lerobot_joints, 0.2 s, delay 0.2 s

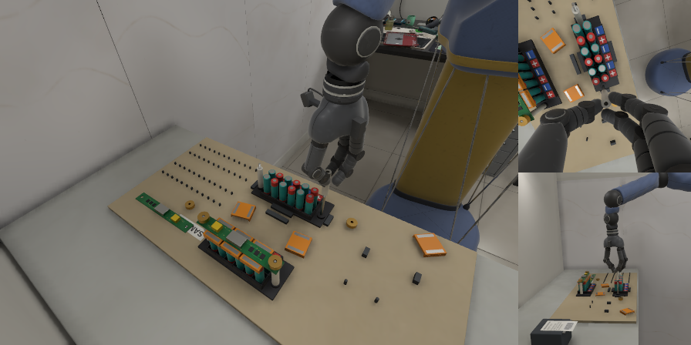R joints 112 49 -122 102 -73 13 -10, 747 -380 163, -5 1 -100, -86 50 5, 1, tips 0 -14 176, 15 15 179, -15 5 176. Torso joints 713. Base. Camera 1147 -312 529, -64 -37 -67, -46 88 -5
{"j1.pos": 112.0, "j2.pos": 49.2, "j3.pos": -122.4, "j4.pos": 102.1, "j5.pos": -73.4, "j6.pos": 13.2, "j7.pos": -9.5, "grip.pos": 1, "thumb_x.pos": 0.0, "thumb_y.pos": -13.5, "thumb_z.pos": 176.2, "index_x.pos": 15.2, "index_y.pos": 15.0, "index_z.pos": 178.9, "middle_x.pos": -15.2, "middle_y.pos": 5.0, "middle_z.pos": 175.7, "t1.pos": 712.7, "forward.pos": 0.0, "left.pos": 0.0, "turn_left.pos": 0.0}

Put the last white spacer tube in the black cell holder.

{"j1.pos": 110.8, "j2.pos": 49.2, "j3.pos": -122.5, "j4.pos": 101.8, "j5.pos": -72.7, "j6.pos": 12.3, "j7.pos": -9.6, "grip.pos": 0, "thumb_x.pos": 0.0, "thumb_y.pos": -5.9, "thumb_z.pos": 173.3, "index_x.pos": 15.2, "index_y.pos": 3.2, "index_z.pos": 174.1, "middle_x.pos": -15.2, "middle_y.pos": 4.8, "middle_z.pos": 175.8, "t1.pos": 712.6, "forward.pos": 0.0, "left.pos": 0.0, "turn_left.pos": 0.0}
